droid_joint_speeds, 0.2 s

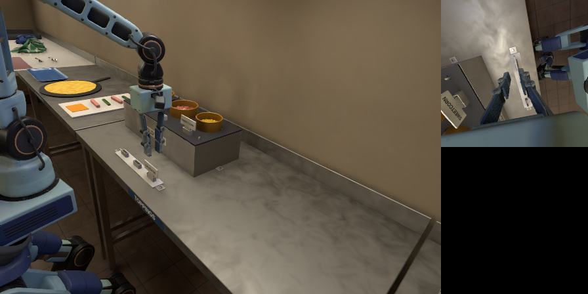R joints -18 -5 -50 123 -4 60 70, 309 -183 111, 0 1 -100, -99 17 0, 24. Torso joints 227. Base. Camera -158 -759 509, 72 51 -47, 61 -79 8

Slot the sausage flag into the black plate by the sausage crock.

[0.03, -0.06, 0.00, 0.15, -0.06, -0.11, 0.00, 0.83, 0.000, 0.000, 0.000, 0.00]
